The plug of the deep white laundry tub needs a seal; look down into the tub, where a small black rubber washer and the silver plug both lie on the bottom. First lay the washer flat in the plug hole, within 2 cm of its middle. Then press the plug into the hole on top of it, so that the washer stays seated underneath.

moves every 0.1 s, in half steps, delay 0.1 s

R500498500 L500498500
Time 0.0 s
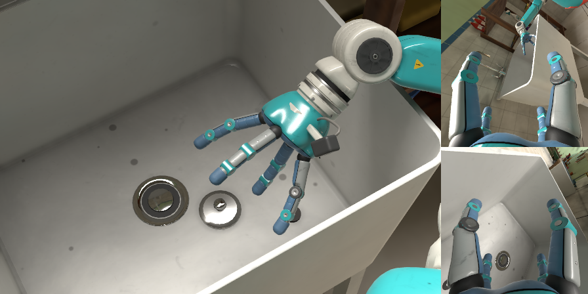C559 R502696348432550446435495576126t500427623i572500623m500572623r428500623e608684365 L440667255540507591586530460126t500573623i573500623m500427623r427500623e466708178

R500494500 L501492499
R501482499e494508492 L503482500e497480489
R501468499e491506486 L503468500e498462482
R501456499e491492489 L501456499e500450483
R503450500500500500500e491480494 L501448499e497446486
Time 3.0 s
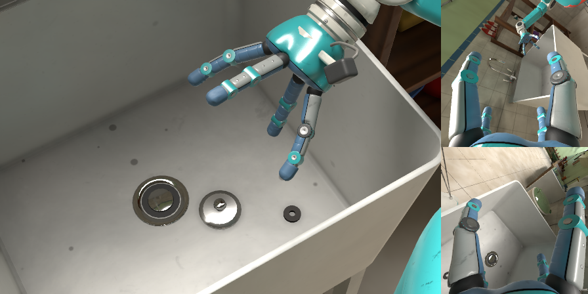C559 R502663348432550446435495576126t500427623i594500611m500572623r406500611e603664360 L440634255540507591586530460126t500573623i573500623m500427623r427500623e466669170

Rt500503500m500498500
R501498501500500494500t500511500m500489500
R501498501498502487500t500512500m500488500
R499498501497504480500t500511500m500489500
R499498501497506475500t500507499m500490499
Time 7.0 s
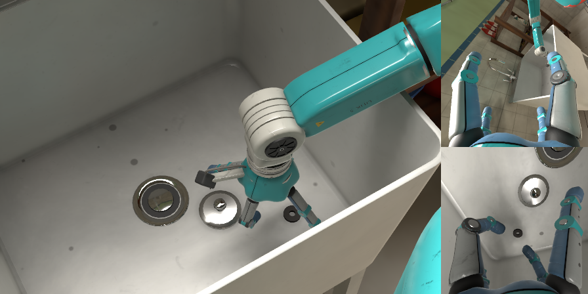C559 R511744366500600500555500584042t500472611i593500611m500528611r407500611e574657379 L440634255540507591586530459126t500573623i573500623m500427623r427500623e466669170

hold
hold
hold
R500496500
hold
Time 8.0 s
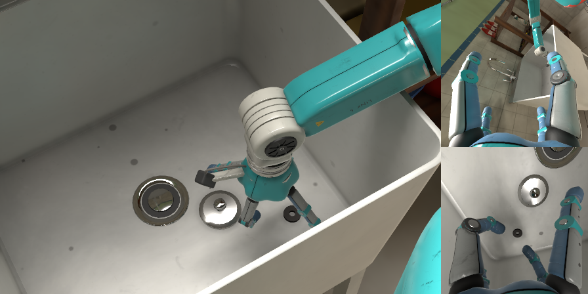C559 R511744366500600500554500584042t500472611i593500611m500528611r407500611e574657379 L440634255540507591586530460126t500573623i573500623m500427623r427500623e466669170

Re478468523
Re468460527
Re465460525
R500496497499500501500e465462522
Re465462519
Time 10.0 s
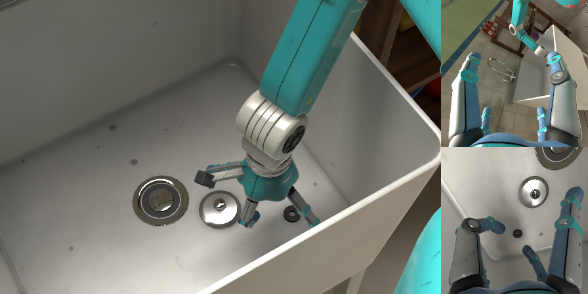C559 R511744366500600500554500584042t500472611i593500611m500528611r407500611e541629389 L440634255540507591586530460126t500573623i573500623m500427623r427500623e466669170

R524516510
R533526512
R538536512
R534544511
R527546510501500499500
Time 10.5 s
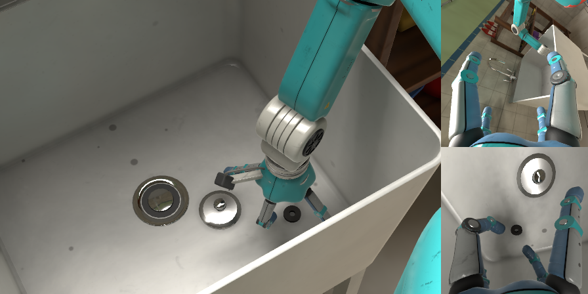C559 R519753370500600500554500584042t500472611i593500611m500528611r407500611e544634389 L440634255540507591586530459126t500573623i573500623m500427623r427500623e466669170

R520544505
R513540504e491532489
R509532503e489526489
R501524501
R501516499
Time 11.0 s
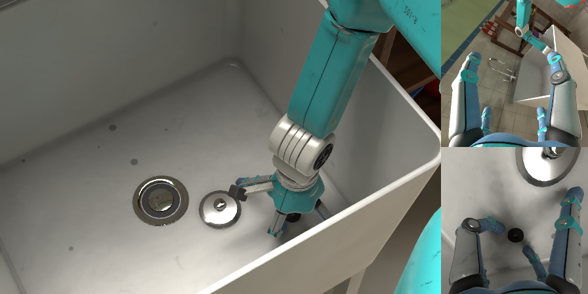C559 R522763371501600500554499584042t500472611i593500611m500528611r407500611e543641386 L440634255540507591586530460126t500573623i573500623m500427623r427500623e466669170

R501508499
R500502500
hold
hold
hold
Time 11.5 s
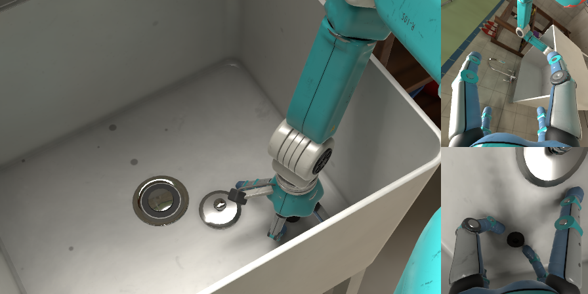C559 R522765371500600500554499584042t500472611i593500611m500528611r407500611e542644385 L440634255540507591586530460126t500573623i573500623m500427623r427500623e466669170

Rt500507500i503500497m500495500r497500497
hold
Rm500495500
Rt500504500m500495500
Rm500495500
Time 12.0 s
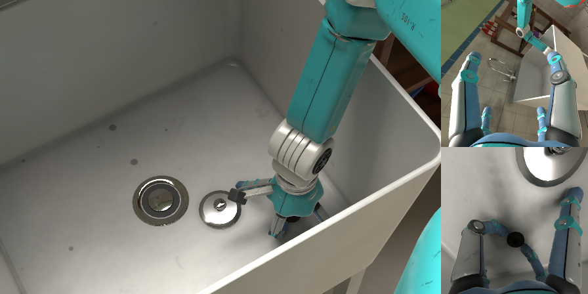C559 R522765371500600500554499584031t500479611i593500611m500523611r407500611e542644385 L440634255540507591586530460126t500573623i573500623m500427623r427500623e466669170

Rt500503500m500495500
Rt500503500m500495500
Rt500502500m500499500
R501498499t500501498i503500498m500497498r497500498
Rt500502497i499500500m500495496r501500500
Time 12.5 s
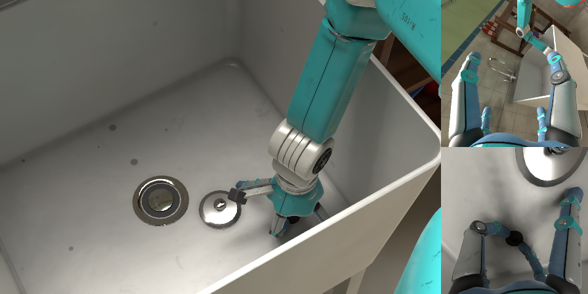C559 R522765371500600500554499584024t500482612i593500611m500519612r407500611e542643385 L440634255540507591586530459126t500573623i573500623m500427623r427500623e466669170

Ri497500502r503500502
Rt500503498i495500504m500494497r505500504
Rt500503499i495500504m500496499r505500504
Rt500502499i495500504r505500504
hold
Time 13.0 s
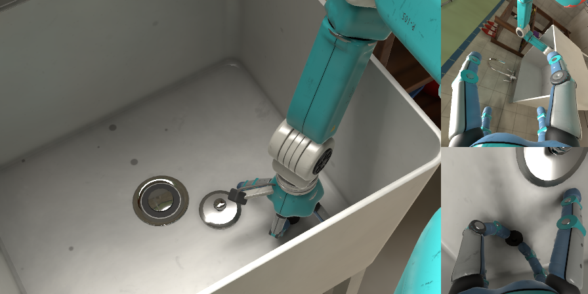C559 R522765371500600500554499584023t500482611i591500613m500518611r410500614e542643385 L440634255540507591586530460126t500573623i573500623m500427623r427500623e466669170

Ri504500497r496500497
Rr496500497
hold
hold
Ri501500499r499500499
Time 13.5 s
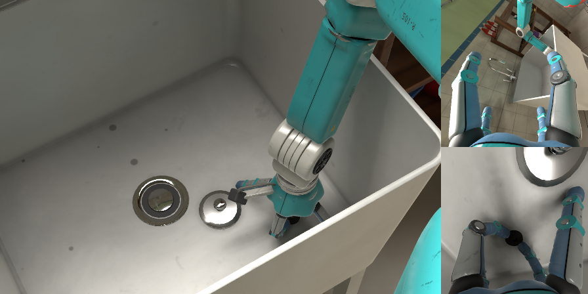C559 R522765371500600500554499584023t500481611i594500611m500518611r407500612e542643385 L440634255540507591586530460126t500573623i573500623m500427623r427500623e466669170

Ri501500499r499500499
Ri501500499r499500499
hold
hold
hold
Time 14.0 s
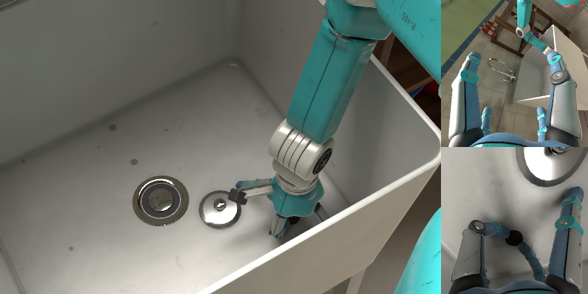C559 R522765371501600500554499584023t500481611i593500611m500518611r408500612e542643385 L440634255540507591586530460126t500573623i573500623m500427623r427500623e466669170

R500494500
R499488501
R496482501
R492480500
R483478503
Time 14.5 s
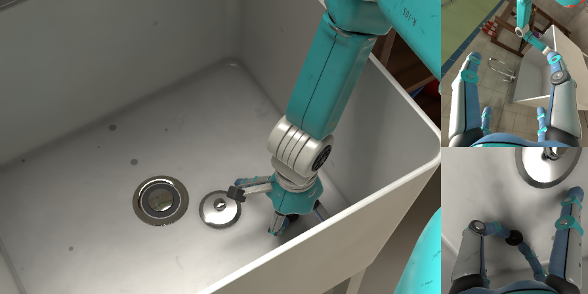C559 R522762371500600500554500584023t500481611i593500611m500518611r408500612e542642386 L440634255540507591586530460126t500573623i573500623m500427623r427500623e466669170

R476478505
R469480503
R462482505500502500500
R455484506500504500500
R451484508500506500500
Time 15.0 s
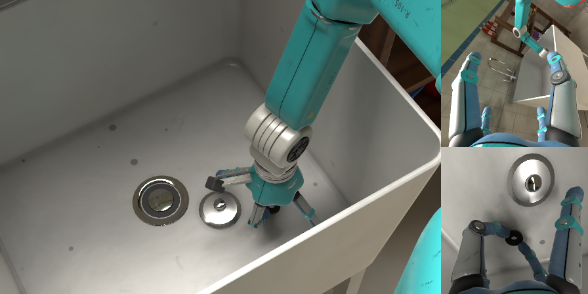C559 R513758372501600500555499583023t500481611i593500611m500517611r408500612e538638386 L440634255540507591586530460126t500573623i573500623m500427623r427500623e466669170

R446486509500506500500
R442490508500508500500e462498488
R441492507500508500500
R439494508500508500500
R441496509501510501500
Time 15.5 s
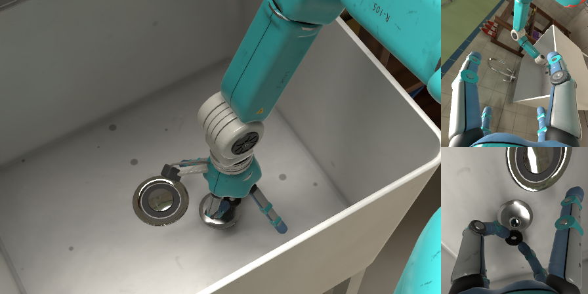C559 R498755374501600500561500579023t500481611i593500611m500517611r408500612e529637384 L440634255540507591586530460126t500573623i573500623m500427623r427500623e466669170

R441498509501510501500
R441500509500508500500
R442504508500508500500
R444508506501508501500
R446510506501508501500
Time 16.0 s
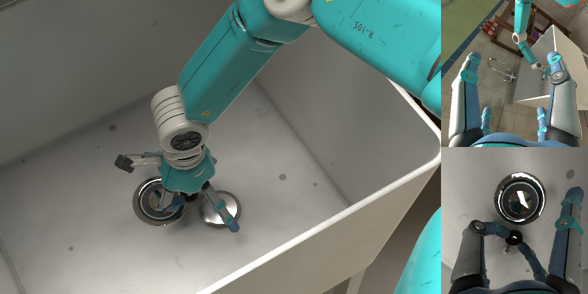C559 R481756376501600500568500574023t500481611i593500611m500517611r408500612e522642378 L440634255540507591586530460126t500573623i573500623m500427623r427500623e466669170

R455514506500506500500
R466516506500504500500
R480516503
R490512502
R496506501
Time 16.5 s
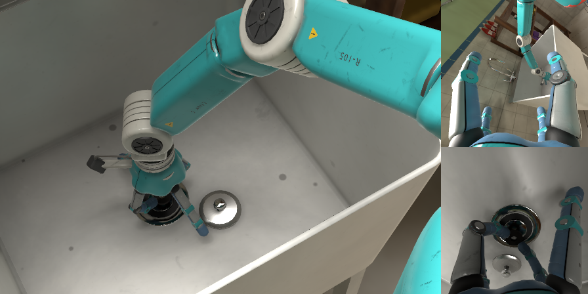C559 R471761378501600500571500571023t500481611i593500611m500517611r408500612e516651371 L440634255540507591586530460126t500573623i573500623m500427623r427500623e466669170

hold
hold
hold
R501504501
R501510501
R500512500499502501500
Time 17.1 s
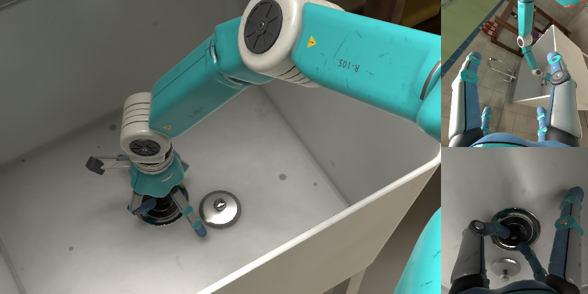C559 R471762378500600500570499571023t500481611i593500611m500517611r408500612e516653369 L440634255540507591586530460126t500573623i573500623m500427623r427500623e466669170

R497508500
R500506500
hold
R501500499
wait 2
Rt500501499i501500499m500498499r499500499
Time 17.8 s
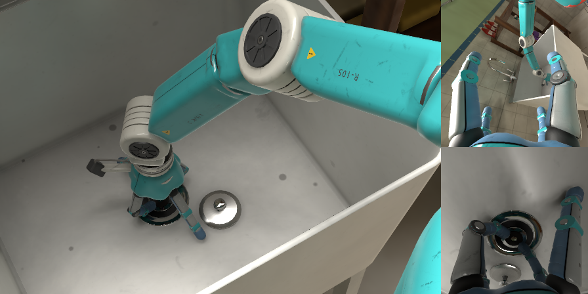C559 R470764378500600500571500570023t500481610i593500611m500517611r408500612e516656367 L440634255540507591586530460126t500573623i573500623m500427623r427500623e466669170

Rt500500501i501500500m500499500r499500500
Rt500498500m500502500
Rt500497500m500503500
Rt500495500i500500501m500505500r500500501
Rt500495500i500500501m500507500r499500500
Ri502500499m500506501r498500498
Ri502500498r497500497
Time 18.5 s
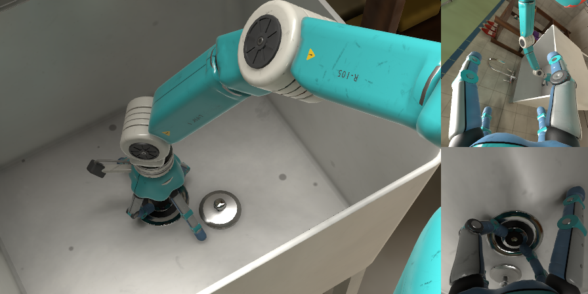C559 R470765378500600500571500570032t500477610i593500611m500522610r407500612e516656366 L440634255540507591586530460126t500573623i573500623m500427623r427500623e466669170

Rt500499501
Ri502500498
R501492501i503500497
R501484501r499500499
R504474499
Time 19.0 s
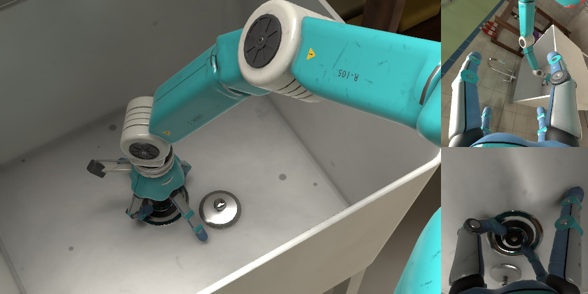C559 R470764378500600500571500570038t500474611i593500611m500525611r405500609e516656367 L440634255540507591586530460126t500573623i573500623m500427623r427500623e466669170

R513464496i502500498
R527456495
R545454491
R561460486i502500498
R570470482e527448535
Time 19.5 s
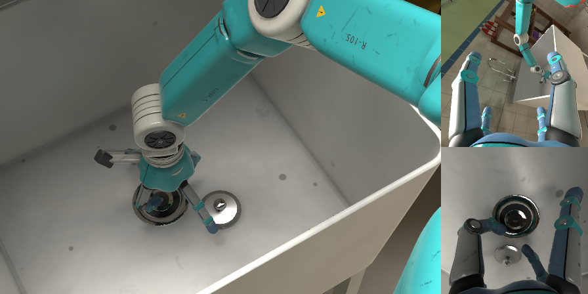C559 R476755377500600500571500570038t500474611i593500612m500526611r404500608e519644376 L440634255540507591586530459126t500573623i573500623m500427623r427500623e466669170

R569482483i502500498
R559492485i502500498
R547500489i504500496
R534504494
R518504495
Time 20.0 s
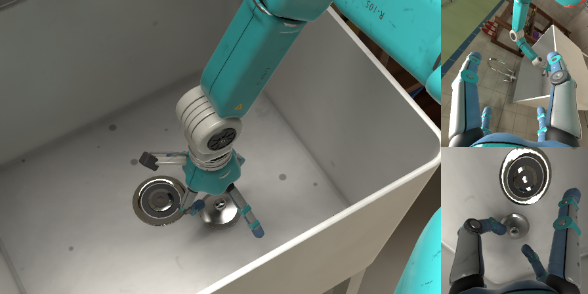C559 R493752373500600500571500570038t500474611i591500613m500526611r404500608e526635383 L440634255540507591586530459126t500573623i573500623m500427623r427500623e466669170

R508500497
hold
hold
hold
R497506503
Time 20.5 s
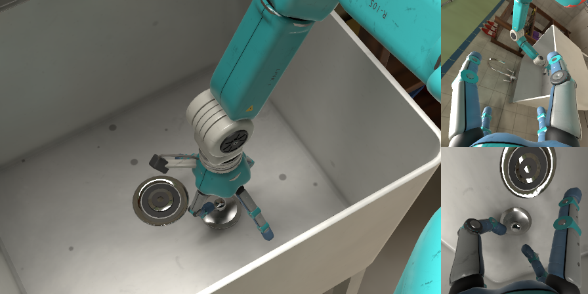C559 R495752373500600500571500570038t500474611i592500612m500526611r404500608e527635384 L440634255540507591586530459126t500573623i573500623m500427623r427500623e466669170

R494514503
R496520501
R497524503
R499522501
R500518500
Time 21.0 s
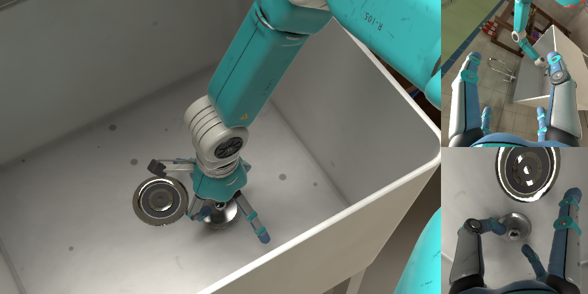C559 R494758373500600500571500570038t500474611i592500612m500526611r404500608e526639382 L440634255540507591586530460126t500573623i573500623m500427623r427500623e466669170

R503512500
R501506501
hold
R500498500
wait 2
Rt500505500m500495500
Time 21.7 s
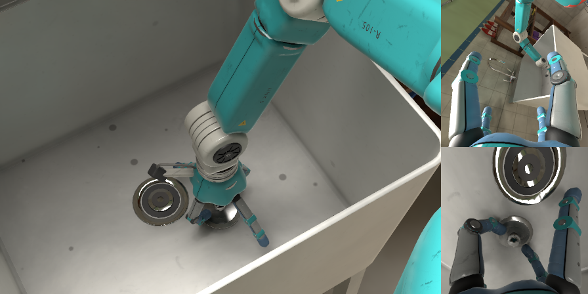C559 R494760374500600500571500570038t500474611i592500612m500526611r404500608e526642380 L440634255540507591586530460126t500573623i573500623m500427623r427500623e466669170

hold
Rt500505500m500495500
Rt500504500m500495500
Rm500495500
Rt500503500m500495500
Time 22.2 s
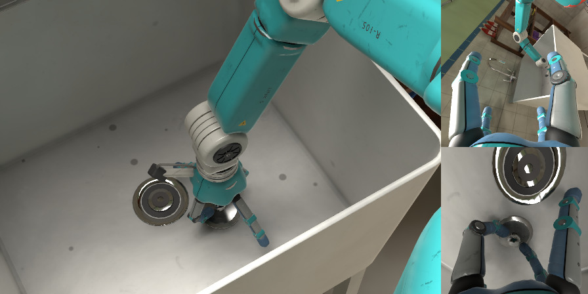C559 R494760374500600500571500570025t500481612i592500612m500520611r404500608e526642380 L440634255540507591586530460126t500573623i573500623m500427623r427500623e466669170

Rt500504500m500495500
Rt500504500m500495500
R501498499t500504500m500494500
Rt500501499m500498498
Rt500502497i503500498m500495495r502500502
Rt500504496i499500500m500492494r504500504
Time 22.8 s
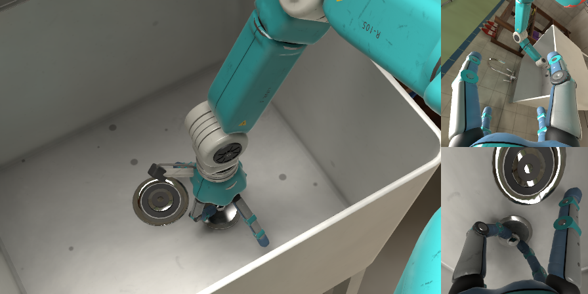C559 R494760374500600500571500570017t500485612i592500612m500515613r404500608e526642380 L440634255540507591586530460126t500573623i573500623m500427623r427500623e466669170

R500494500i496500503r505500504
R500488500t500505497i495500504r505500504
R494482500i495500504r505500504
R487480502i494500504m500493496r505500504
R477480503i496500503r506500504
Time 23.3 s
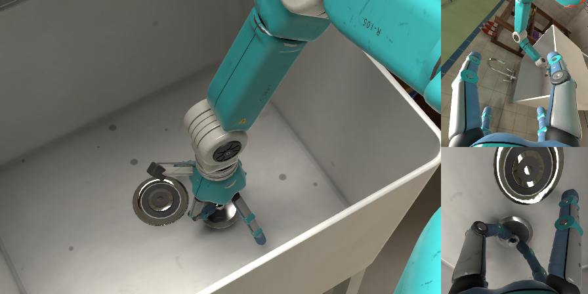C559 R493759374500600500571500570015t500485611i589500615m500514610r409500613e526641381 L440634255540507591586530459126t500573623i573500623m500427623r427500623e466669170

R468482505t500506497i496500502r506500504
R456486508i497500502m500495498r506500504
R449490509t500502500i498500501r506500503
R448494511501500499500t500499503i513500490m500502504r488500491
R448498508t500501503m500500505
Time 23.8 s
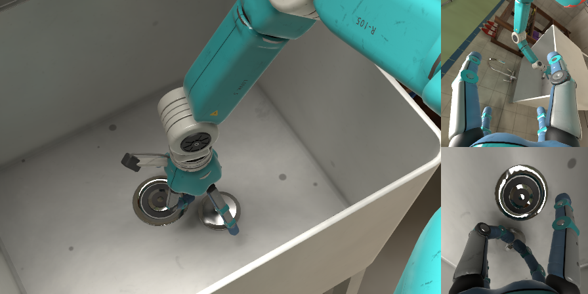C559 R483755375500600500571500570002t500491608i583500619m500506606r418500619e522641379 L440634255540507591586530460126t500573623i573500623m500427623r427500623e466669170

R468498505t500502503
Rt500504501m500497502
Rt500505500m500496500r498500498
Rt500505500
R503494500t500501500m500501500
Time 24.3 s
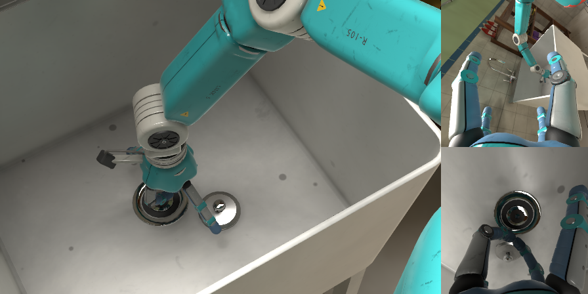C559 R476755376501600500571500570000t500493611i596500609m500505612r404500609e519643376 L440634255540507591586530460126t500573623i573500623m500427623r427500623e466669170

R507488498t500490501m500510500
R518484495t500482500m500518499
R532484492t500480500m500519499
R542490491
R548496488m500508500
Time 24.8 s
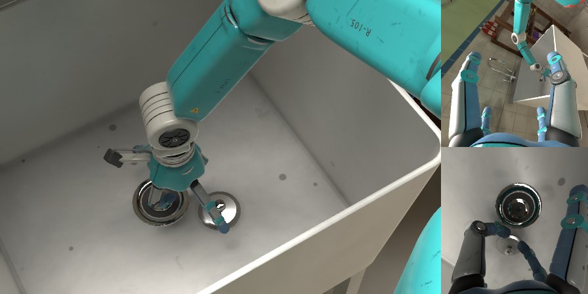C559 R480753376500600500571499570026t500479612i596500609m500519611r404500608e521640379 L440634255540507591586530460126t500573623i573500623m500427623r427500623e466669170

R549504489t500498499
R545510491499500501500t500500499
R537516491
R527520495
R518522495
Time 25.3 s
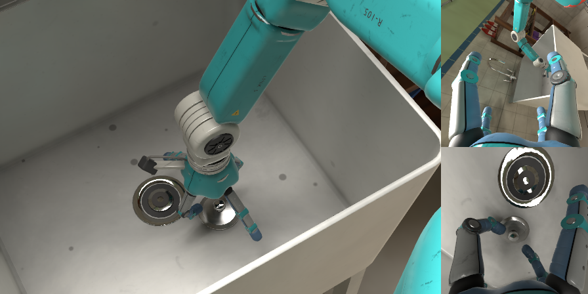C559 R492755373500600500571500570040t500473611i596500609m500527611r404500608e526638382 L440634255540507591586530459126t500573623i573500623m500427623r427500623e466669170

R511520497
R504514499
R501508499
R500504500
hold
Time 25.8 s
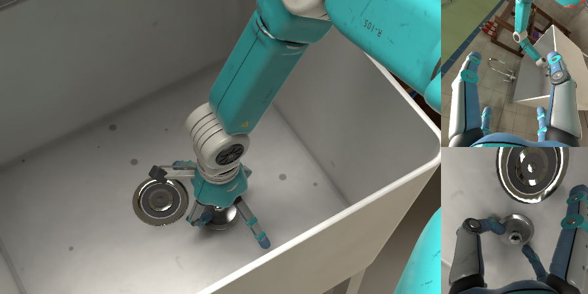C559 R494760373500600500571500570040t500473611i596500609m500527611r404500608e526642380 L440634255540507591586530459126t500573623i573500623m500427623r427500623e466669170

hold
Rt500501500m500499500
Rt500506500m500495500
R499498501
Rm500495500
Rt500503500m500495500
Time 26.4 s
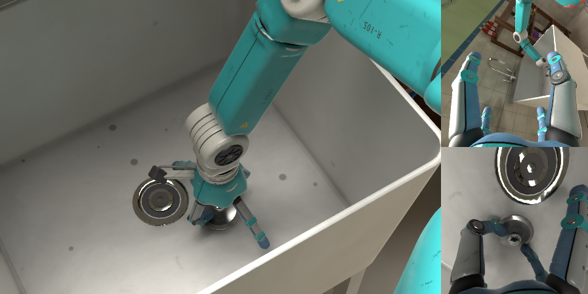C559 R494761373500600500571500570031t500478611i596500609m500523611r404500608e526643380 L440634255540507591586530460126t500573623i573500623m500427623r427500623e466669170

Rt500503500m500495500
Rt500503500m500495500
Rt500503500m500494500
Rt500504500m500494500
Rt500504500m500494500
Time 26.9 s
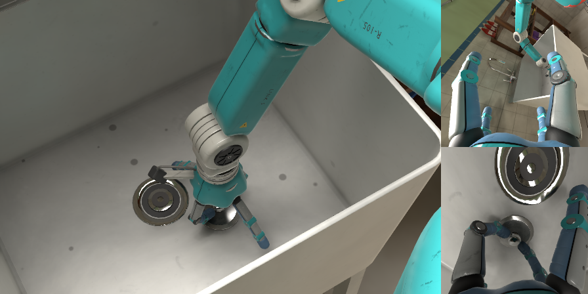C559 R494761373500600500571500570020t500483611i596500609m500516612r404500608e526643380 L440634255540507591586530460126t500573623i573500623m500427623r427500623e466669170

Rt500500499m500499499
Rt500501498i499500501m500496496r501500501
R500496500t500503497i496500504m500492494r505500504
R500490500t500506497i495500504m500491494
R497484500t500505497i495500504r505500504
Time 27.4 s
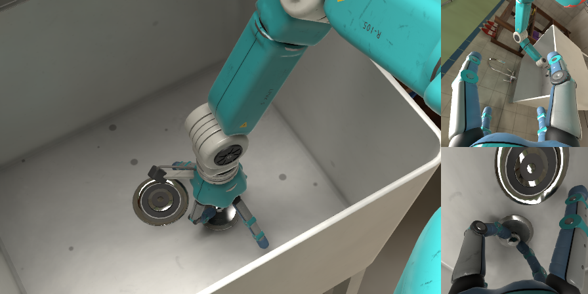C559 R494760373500600500571500570017t500483611i594500610m500513610r406500610e526643380 L440634255540507591586530460126t500573623i573500623m500427623r427500623e466669170

R489482503t500506497i495500504r505500504
R482480505i495500504m500492496r505500504
R472480506i494500504r506500504
R463484506i494500504r506500504
R453488508i495500503r506500504
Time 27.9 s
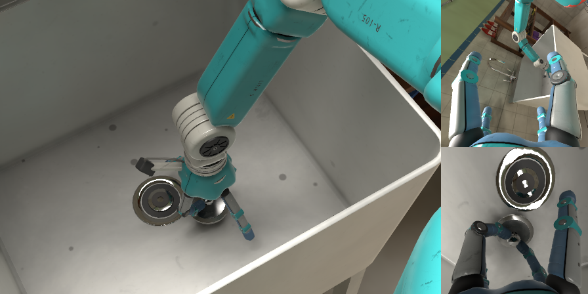C559 R489756374500600500571500570016t500484611i586500617m500513611r414500616e525640381 L440634255540507591586530460126t500573623i573500623m500427623r427500623e466669170

R448490511501500499500i495500503r506500503
R446494512r505500503
R451498511
R459502508i497500501r504500502
R468502505
